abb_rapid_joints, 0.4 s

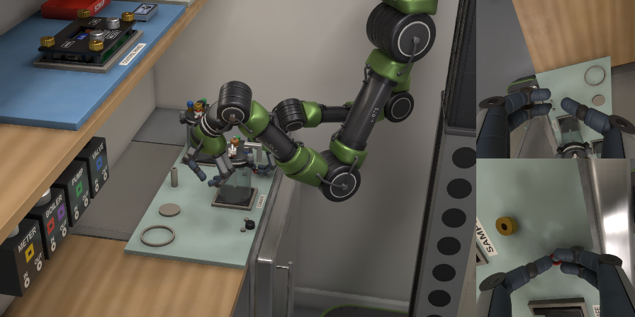R joints -35 -8 108 -37 -67 -128, 452 -53 25, 15 -3 -99, -97 21 -15, 5, tips 0 -13 130, 12 6 129, -12 13 131. L joints 31 15 123 31 -107 148, 487 399 247, 1 0 -100, 95 -33 1, 13, tips 0 16 129, 12 -15 131, -12 -15 130. Torso joints 699. Base. Camera 124 1795 1117, 18 -85 -49, -98 -21 0
T_ROB_R: MoveAbsJ [-35.1,-8.0,107.9,-36.8,-67.1,-128.3], vmax, fine, tool0;
T_ROB_R: g_MoveTo 4.9;
T_ROB_R: Set_thumb [0.0,-12.6,129.6];
T_ROB_R: Set_index [11.5,6.0,129.0];
T_ROB_R: Set_middle [-11.5,13.0,131.0];
T_ROB_L: MoveAbsJ [30.9,15.4,122.9,31.2,-107.0,147.9], vmax, fine, tool0;
T_ROB_L: g_MoveTo 13.4;
T_ROB_L: Set_thumb [0.0,15.7,129.3];
T_ROB_L: Set_index [11.5,-14.9,130.5];
T_ROB_L: Set_middle [-11.5,-14.6,130.5];
Set_torso [699.2];
Set_base [0.0,0.0,0.0];

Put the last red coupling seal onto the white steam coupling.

T_ROB_R: MoveAbsJ [-35.1,-8.0,106.6,-37.1,-66.1,-127.4], vmax, fine, tool0;
T_ROB_R: g_MoveTo 1.9;
T_ROB_R: Set_thumb [0.0,-10.6,128.6];
T_ROB_R: Set_index [11.5,7.1,130.1];
T_ROB_R: Set_middle [-11.5,9.9,129.9];
T_ROB_L: g_MoveTo 13.6;
T_ROB_L: Set_thumb [0.0,15.5,128.9];
T_ROB_L: Set_index [11.5,-14.6,130.4];
T_ROB_L: Set_middle [-11.5,-14.2,130.4];
